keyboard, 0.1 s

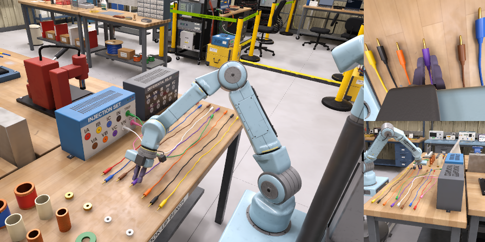R -114 685 755, -27 87 -42, -85 -1 52, 11. Camera 1596, 3 50 87, 100 -6 0

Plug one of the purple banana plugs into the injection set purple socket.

> a2 r22 w6 e2 x11
